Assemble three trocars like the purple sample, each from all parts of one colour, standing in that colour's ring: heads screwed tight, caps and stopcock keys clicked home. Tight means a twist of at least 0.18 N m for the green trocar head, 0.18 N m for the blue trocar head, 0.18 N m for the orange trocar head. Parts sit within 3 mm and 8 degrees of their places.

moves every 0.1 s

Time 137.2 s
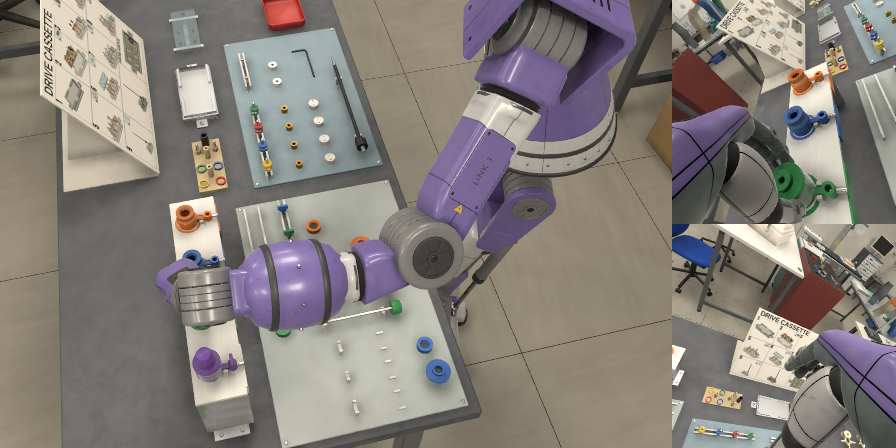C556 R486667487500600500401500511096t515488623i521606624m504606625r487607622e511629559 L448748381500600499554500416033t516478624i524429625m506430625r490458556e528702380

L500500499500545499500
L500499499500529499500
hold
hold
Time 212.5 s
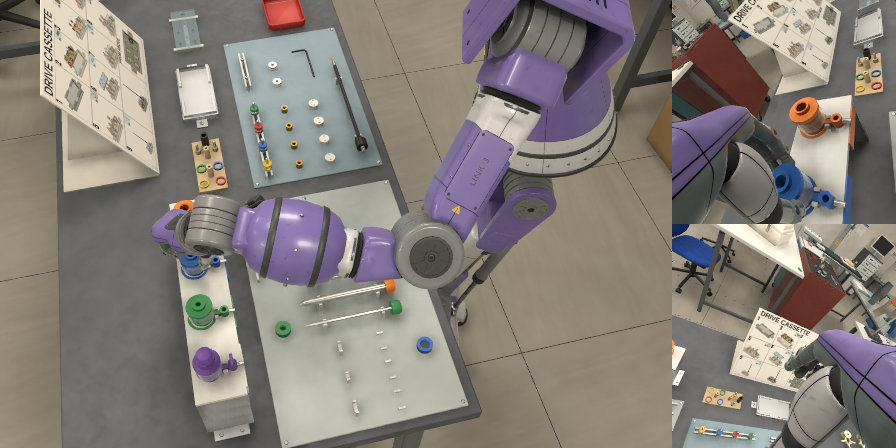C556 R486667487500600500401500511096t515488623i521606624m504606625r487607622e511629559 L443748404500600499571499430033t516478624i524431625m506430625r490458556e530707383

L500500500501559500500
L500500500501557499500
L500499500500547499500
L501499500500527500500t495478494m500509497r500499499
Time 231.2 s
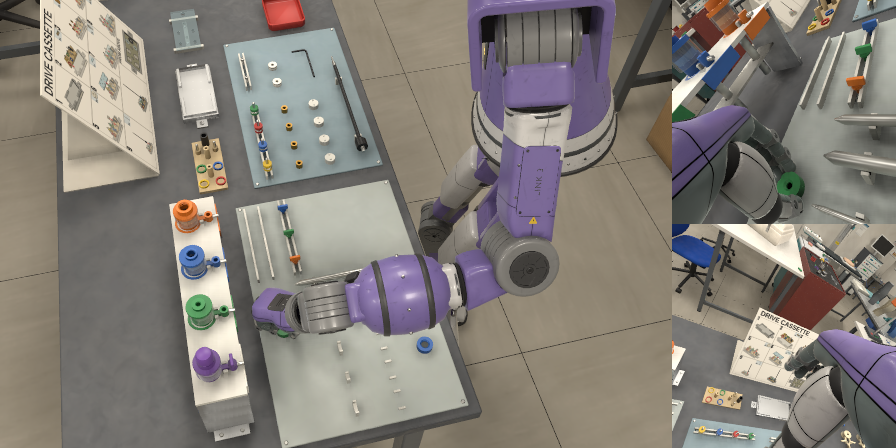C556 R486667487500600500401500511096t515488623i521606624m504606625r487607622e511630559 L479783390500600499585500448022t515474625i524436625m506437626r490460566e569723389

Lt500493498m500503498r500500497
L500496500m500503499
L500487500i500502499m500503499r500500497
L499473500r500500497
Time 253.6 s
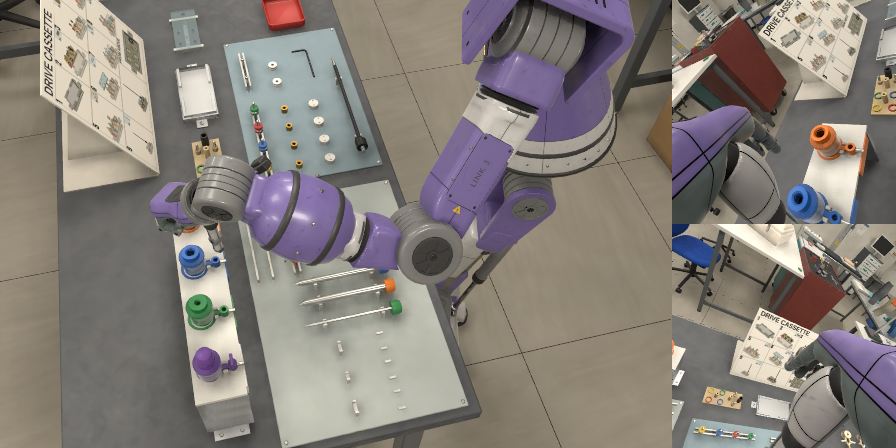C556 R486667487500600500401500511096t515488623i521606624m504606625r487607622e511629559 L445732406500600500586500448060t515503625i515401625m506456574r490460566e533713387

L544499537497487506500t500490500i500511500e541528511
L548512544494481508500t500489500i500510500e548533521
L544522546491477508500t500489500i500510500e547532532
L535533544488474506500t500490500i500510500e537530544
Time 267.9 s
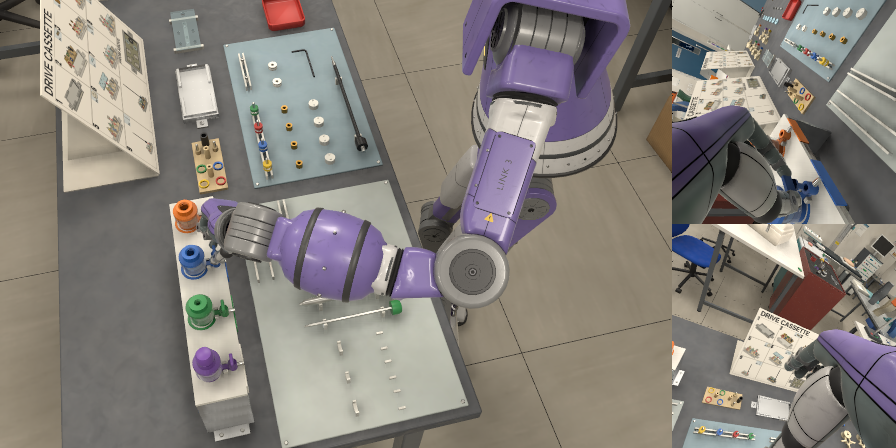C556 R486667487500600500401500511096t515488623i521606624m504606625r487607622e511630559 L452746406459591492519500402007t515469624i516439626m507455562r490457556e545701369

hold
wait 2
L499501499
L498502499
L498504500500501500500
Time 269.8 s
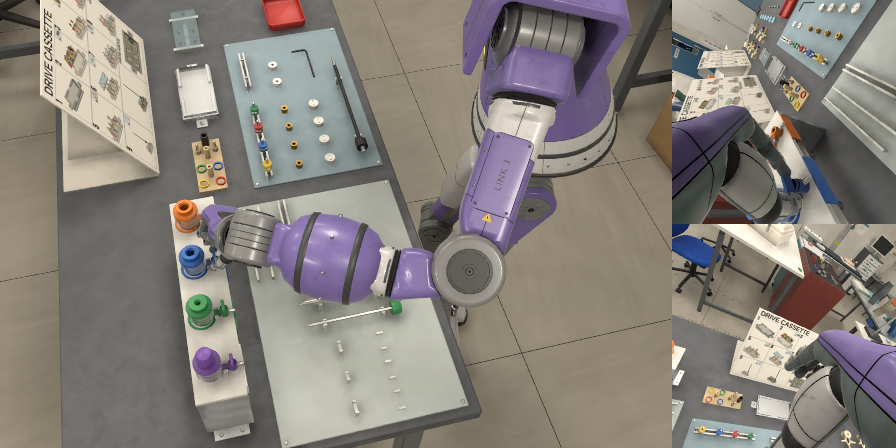C556 R486667487500600500401500511096t515488623i521606624m504606625r487607622e511630559 L452750406459591492519500402011t515471624i516437626m507455562r490457556e545702371

Lt500503500i500497500
Lt500504500i499494499m500501504r500501504
Lt500503500m500501506r500502506
Lm500500506r500503507
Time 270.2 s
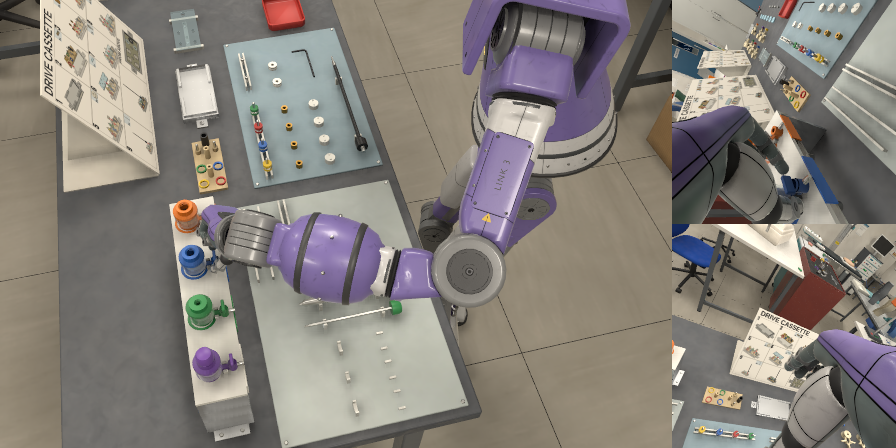C556 R486667487500600500401500511096t515488623i521606624m504606625r487607622e511630559 L452750406458591492519500402017t515475624i515431625m507456567r490459561e545702371

Li500499500m500499504r500501505
L502494503m500499503r500500504
L506482507
L516479517500498499500m499500502
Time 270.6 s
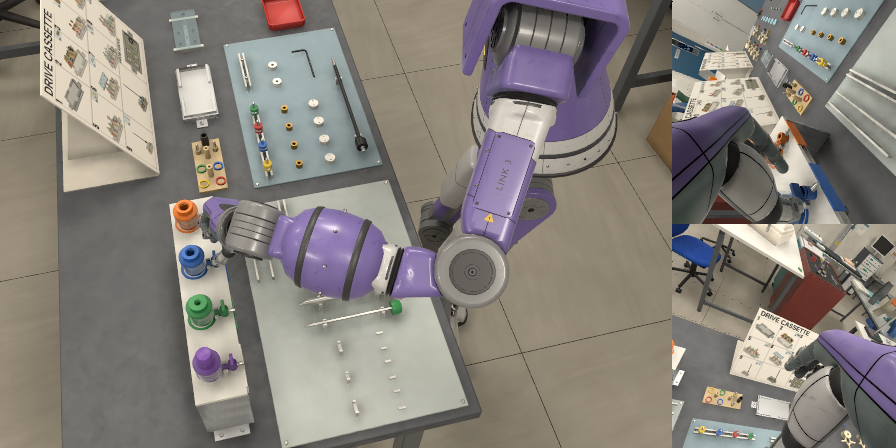C556 R486667487500600500401500511096t515488623i521606624m504606625r487607622e511630559 L453745408458591492519500402018t515475624i515431625m507455570r490460565e545701370

L528486532500496498500
L534498539502487493500m500500502
L531508533505474487500e513514507
L525515525508462485500m500501501e514525516
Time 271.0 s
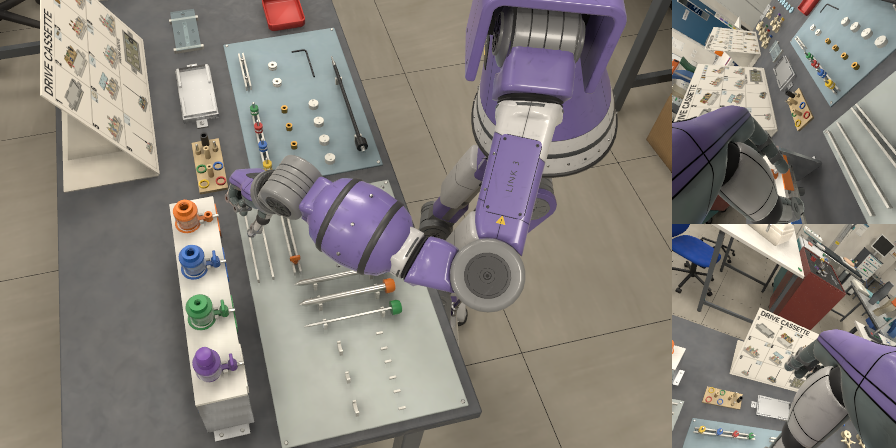C556 R486667487500600500401500511096t515488623i521606624m504606625r487607622e511630559 L466746421473595487543500410018t515475624i515431625m506455572r490460566e551702369

L520518518509457487500m500501501e519532523
L519521514507455492500e524538531
L518523512503455497500m500501501e528542541
L518526510498455500500e528544552
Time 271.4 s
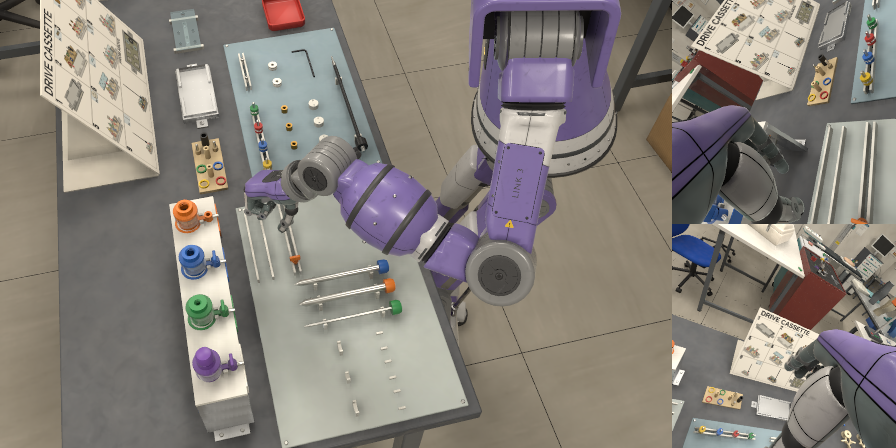C556 R486667487500600500401500511096t515488623i521606624m504606625r487607622e511630559 L475755427491598484588500453017t515475624i515431625m506456574r490460566e560717381

L516527509493454502500m500500501
L514531507488456502500
L512534505482458501500
L509535503482467500500
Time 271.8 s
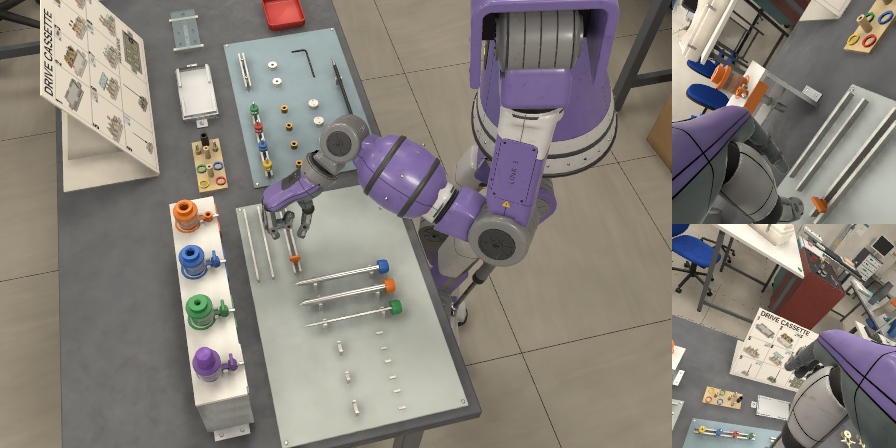C556 R486667487500600500401500511096t515488623i521606624m504606625r487607622e511630559 L481767428505594465599499512017t515475624i515431625m506456574r490460566e567732407

L505531500488481500500
L503524497494492499500
hold
L500503500
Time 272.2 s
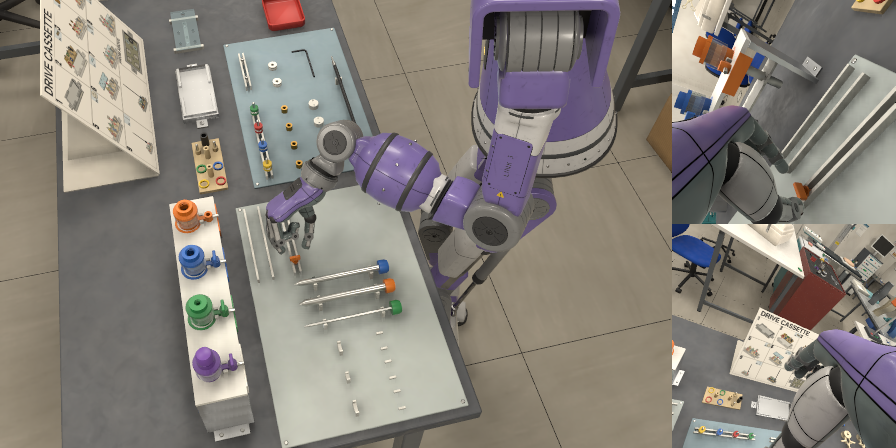C556 R486667487500600500401500511096t515488623i521606624m504606625r487607622e511630559 L482775427510591459597500524017t515475624i515431625m506456574r490460566e567734416

L500501501500500500500
hold
L500500500
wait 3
L500506497
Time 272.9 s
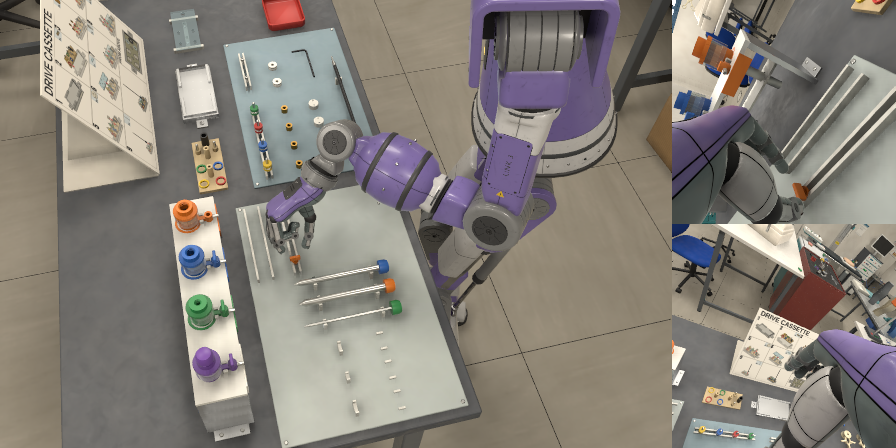C556 R486667487500600500401500511096t515488623i521606624m504606625r487607622e511630559 L482775427510591459597500524017t515475624i515431625m506456574r490460566e567734416

L501511495
L502514493
L502513494
L501508496
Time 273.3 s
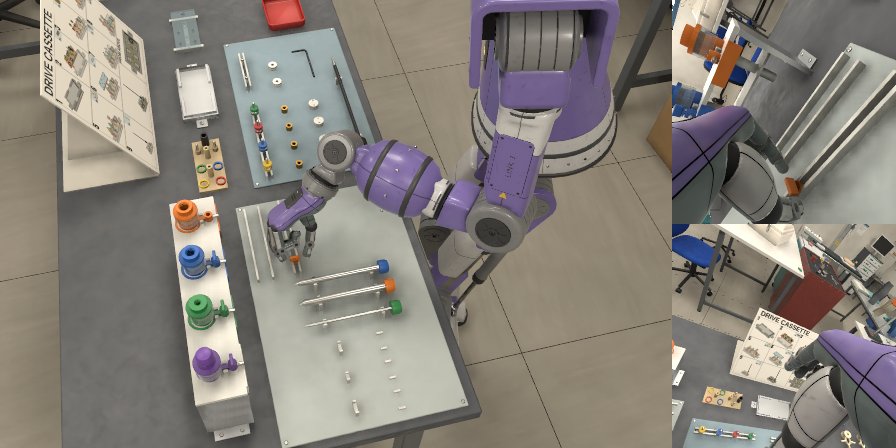C556 R486667487500600500401500511096t515488623i521606624m504606625r487607622e511630559 L482780425510591459597500524017t515475624i515431625m506456574r490460566e568734415

hold
hold
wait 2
Lt500495500i500504500
hold
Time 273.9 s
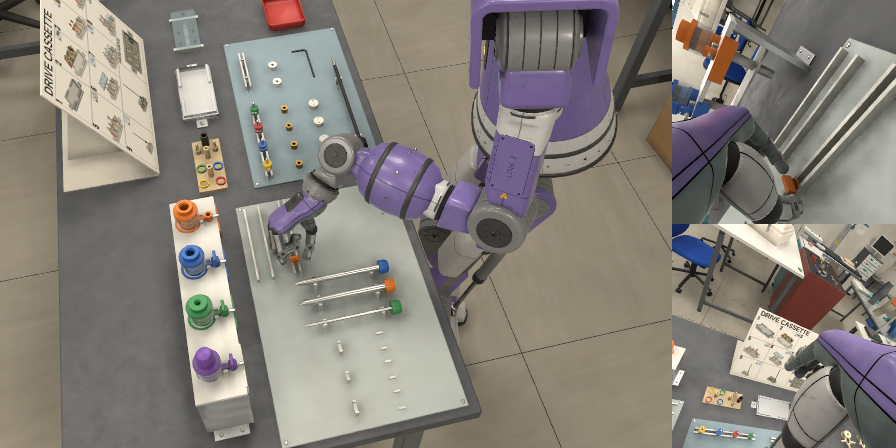C556 R486667487500600500401500511096t515488623i521606624m504606625r487607622e511630559 L483780425510591459597500524016t515474624i515431625m506456574r490460566e568733415

Lt500495500i500505500
Lt500496500i500505500
Lt500496500i500505500
Lt500496500i500503500
Lt500497499i500504499
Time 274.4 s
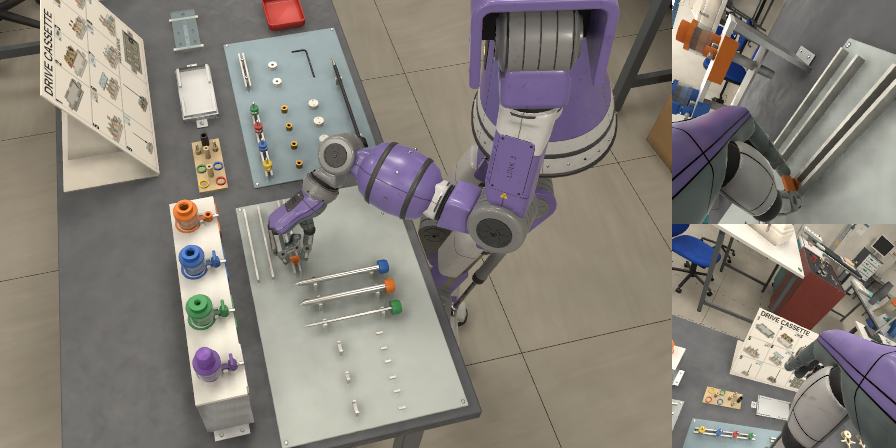C556 R486667487500600500401500511096t515488623i521606624m504606625r487607622e511630559 L482780425510591459597500524008t515469625i515437626m506456574r490460566e568733415

Lt500493497i501508497m500500497r500500498
Lt501491497i502510497r500500497
Lm500500497r500500497
L500495500t501490497m500500497r500500497
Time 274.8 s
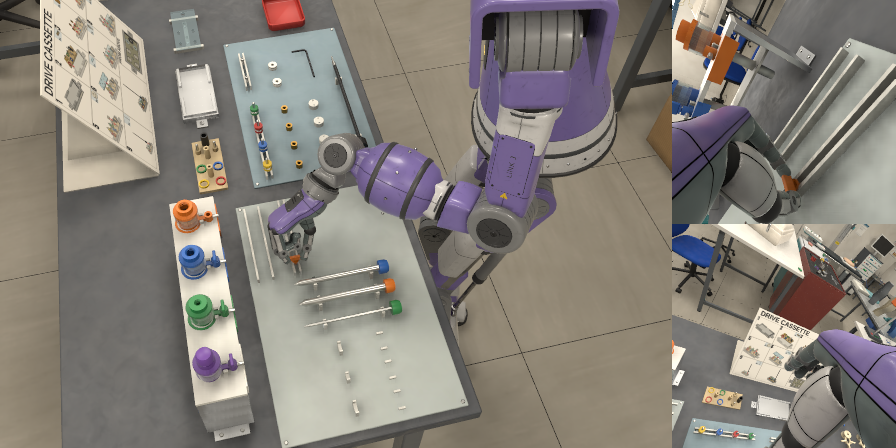C556 R486667487500600500401500511096t515488623i521606624m504606625r487607622e511630559 L482780425510591459597500524007t515469624i516438625m506456571r490459563e568733415

L500487500i501509497m500500497r500500497
L497474500m500500497r500500497
L493460499500501500500e488499495
L486451497500507500500m500500497r500499497e482496488
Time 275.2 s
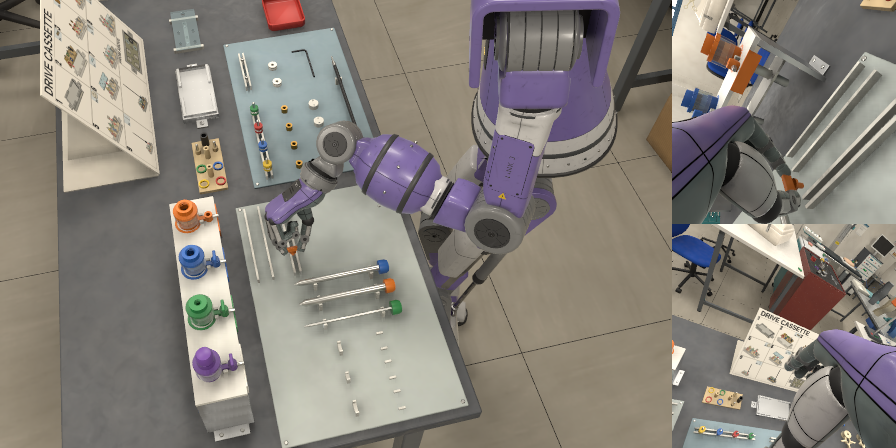C556 R486667487500600500401500511096t515488623i521606624m504606625r487607622e511630559 L481770425510591459597500523006t515468624i516438625m507456568r490459559e566733414

L480449495500518500500e479493477
L476454494500528500500m500500497r500499498e480488466
L477464495499536500500e483483456
L477471497500540500500m500499498r500499499e486476450
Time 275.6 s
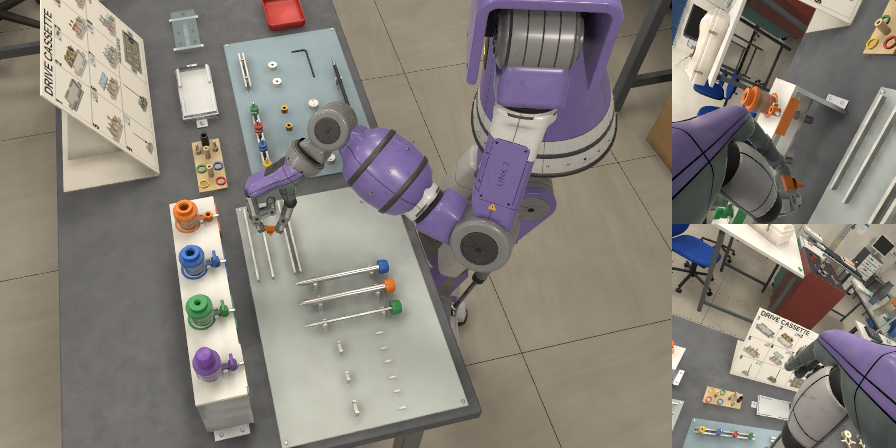C556 R486667487500600500401500511096t515488623i521606624m504606625r487607622e511630559 L472752423495590458599500488006t515468624i516438625m507456565r490458557e559729401

L479478498500542499500e487471449
L478483500501543500500
L479489502501542500500
L478492504501542500500
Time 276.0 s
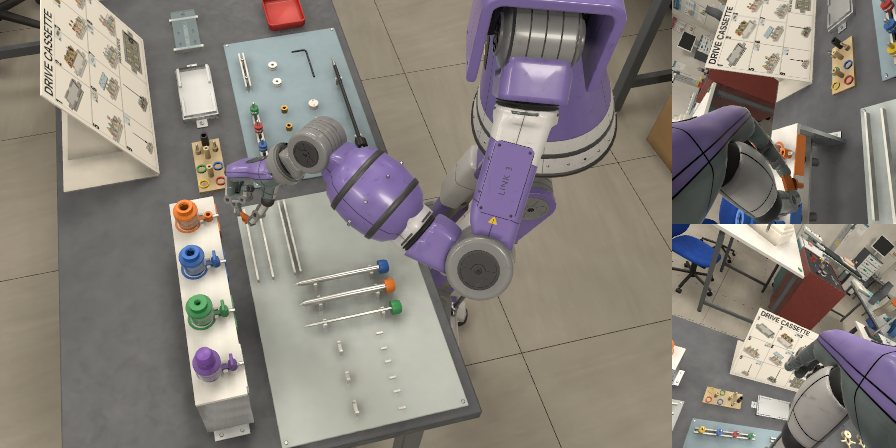C556 R486667487500600500401500511096t515488623i521606624m504606625r487607622e511630559 L462744423472590467575499434007t515468624i516438625m507455563r490457556e552716382

L477495506501542499500e473466473
L474499507501539499500e469475487
L472502508502533500500
L474505509502523500500
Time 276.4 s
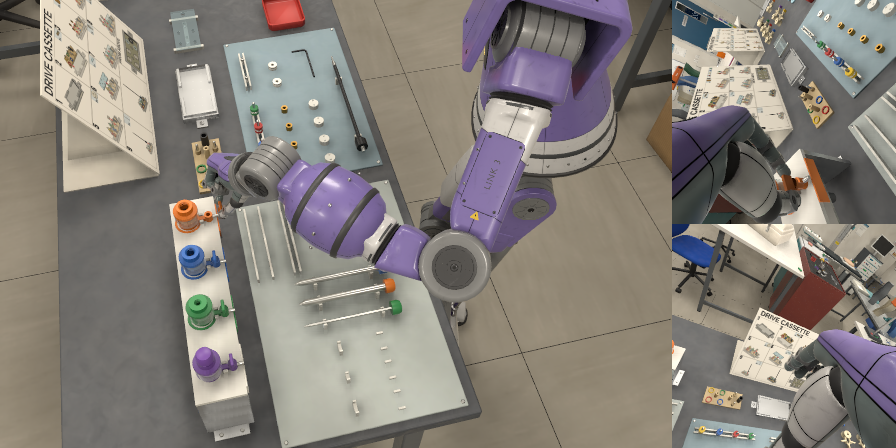C556 R486667487500600500401500511096t515488623i521606624m504606625r487607622e511630559 L452743427460591486531499405007t515468624i516438625m507455563r490457556e540706375

L482508507501511500500
L490509505
hold
hold
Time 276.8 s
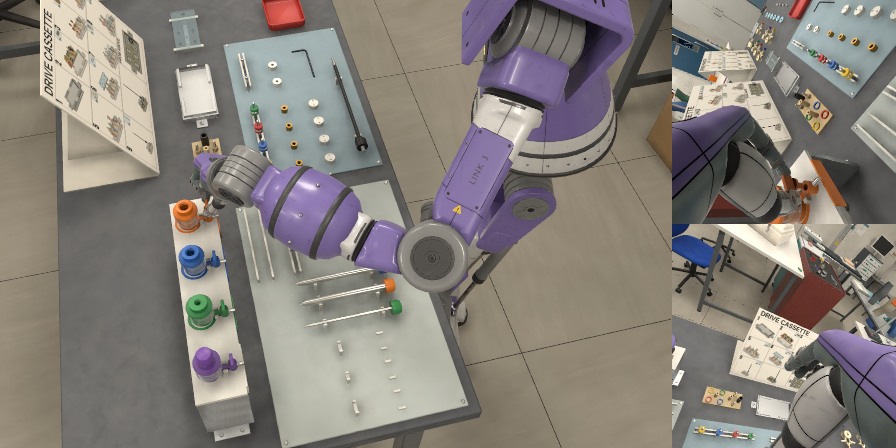C556 R486667487500600500401500511096t515488623i521606624m504606625r487607622e511630559 L447746429459591491521500402007t515468624i516438625m507455563r490457556e535706379

hold
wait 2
L499501500
L498502500
L499504500
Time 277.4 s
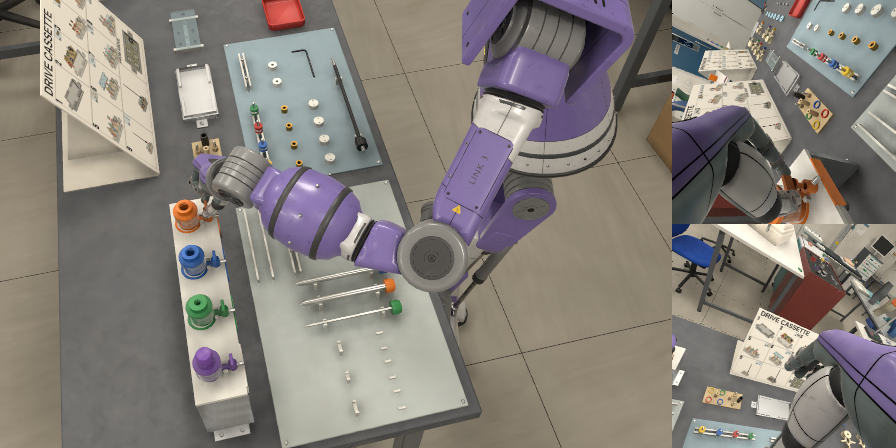C556 R486667487500600500401500511096t515488623i521606624m504606625r487607622e511630559 L446747429459591491521500402007t515468624i516438625m507455563r490457556e535706379

L499505500
L500508500
L500508500
L501507499
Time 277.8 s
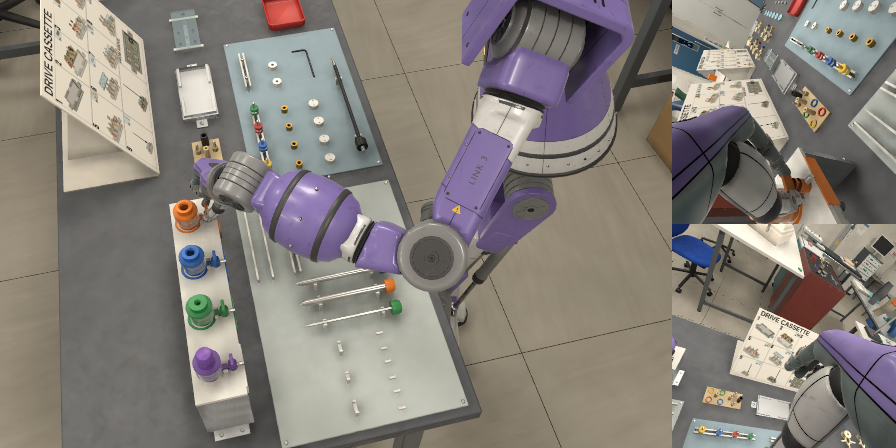C556 R486667487500600500401500511096t515488623i521606624m504606625r487607622e511630559 L446749429459591491521500402007t515468624i516438625m507455563r490457556e535707380

hold
L500500500
L500500500
hold
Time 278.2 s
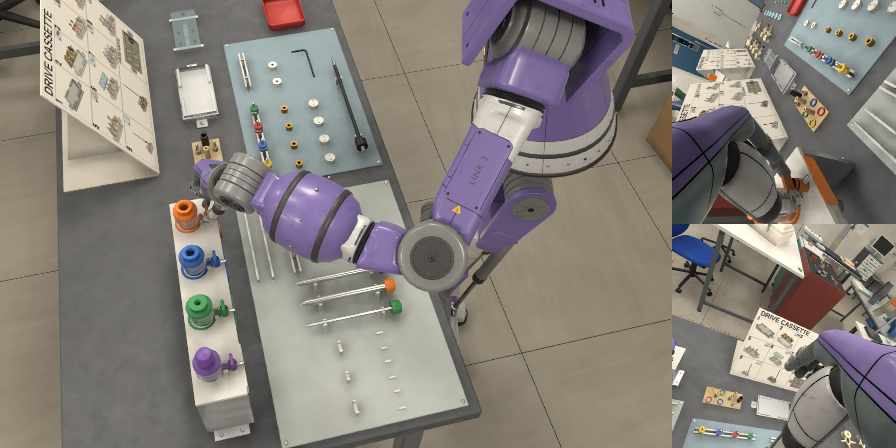C556 R486667487500600500401500511096t515488623i521606624m504606625r487607622e511630559 L446750429459591491521500402007t515468624i516438625m507455563r490457556e535707380

hold
Lt501495499i501505499
Lt500501500i500501500
Li500499500
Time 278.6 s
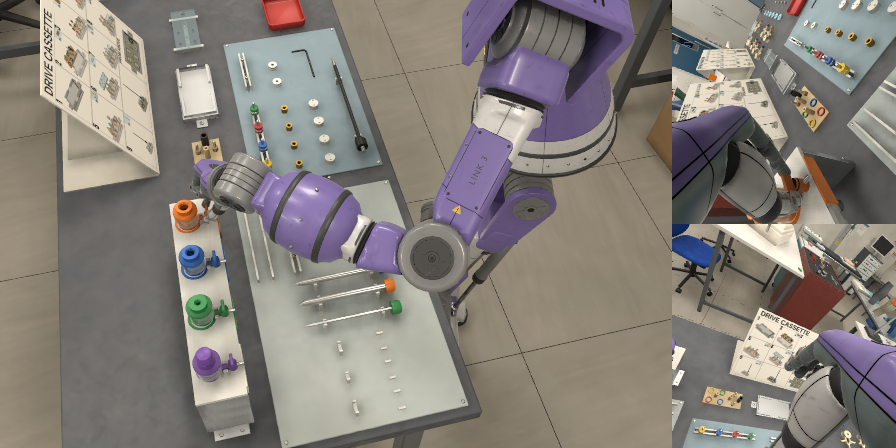C556 R486667487500600500401500511096t515488623i521606624m504606625r487607622e511630559 L446750429459591491521500402009t515469624i516437625m507455563r490457556e535707380

Lt500501500i500498500
Lt500502500i500498500
Lt500503500i500497500
Lt500503500i500497500m500500501
Lt500503500m500501505r500502505
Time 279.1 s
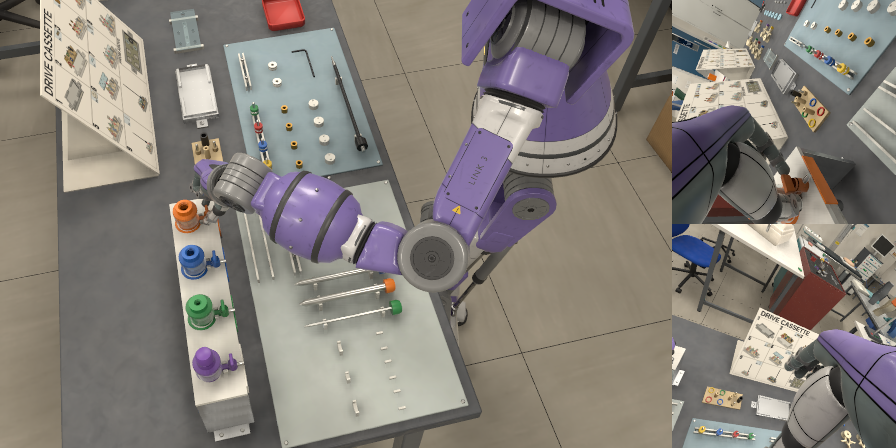C556 R486667487500600500401500511096t515488623i521606624m504606625r487607622e511630559 L446750429459591491521500402013t515472624i516433625m507455564r490457556e535707380

Li499498500m500500506r500501505
Lt500502500m500500506r500501505
L500495500m500501505r500501505
L500487500m500501504
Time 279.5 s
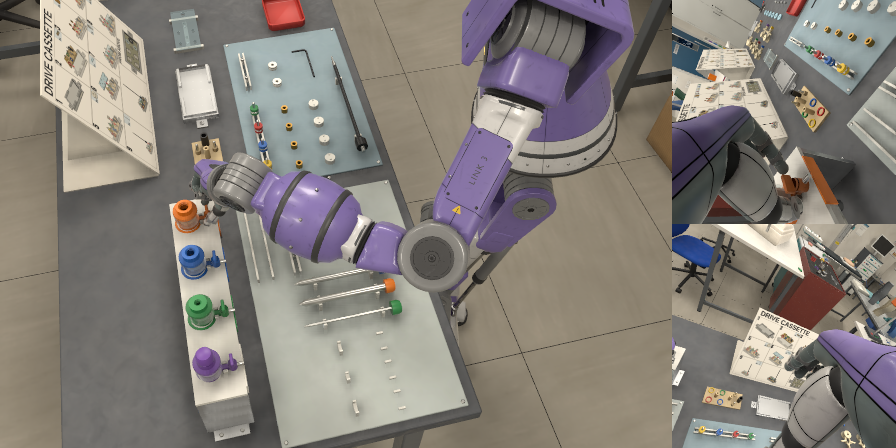C556 R486667487500600500401500511096t515488623i521606624m504606625r487607622e511630559 L446749429459591491521500402016t515475624i515431625m507456571r490459563e535707380

L500484500m499501503r500500503
hold
Lr500500501
hold
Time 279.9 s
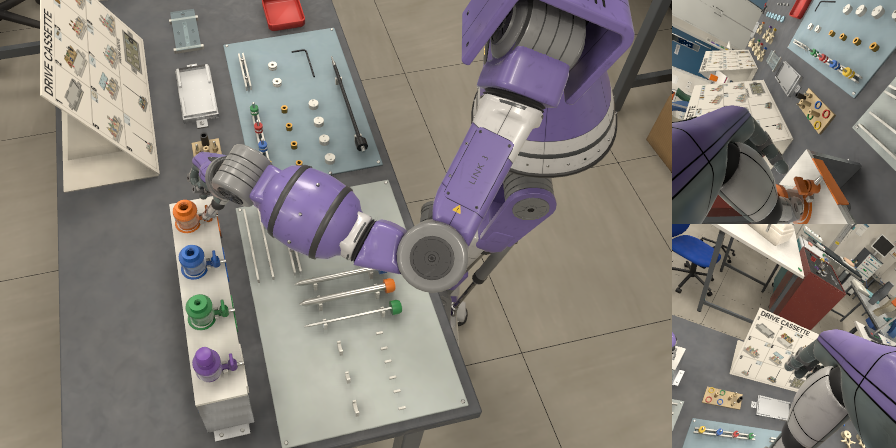C556 R486667487500600500401500511096t515488623i521606624m504606625r487607622e511630559 L446745429459591491521500402016t515475624i515431625m506457574r490460566e535706379

hold
Lt500496500i500505500
hold
Li500506500
Lt500497501i501506500
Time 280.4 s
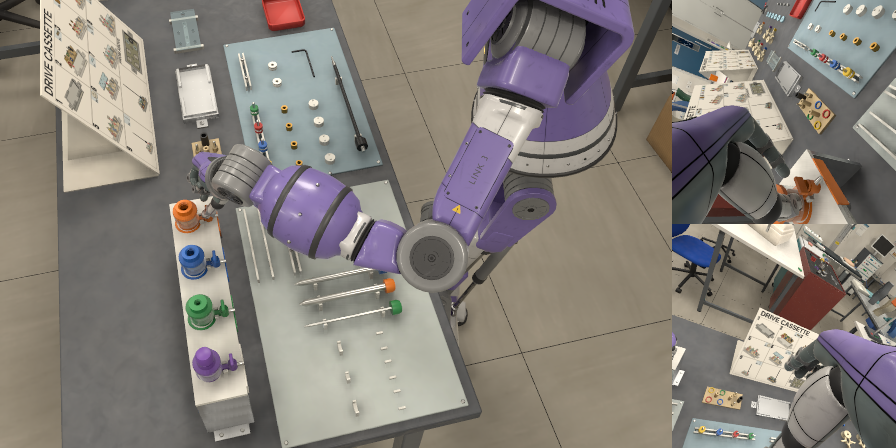C556 R486667487500600500401500511096t515488623i521606624m504606625r487607622e511630559 L446745429459591491521500402009t515471624i515437626m506457574r490460566e535706379

Lt500497501i501506500
Lt500496500i501506500
Lt500494500i500506500
Lt500494500i500506500
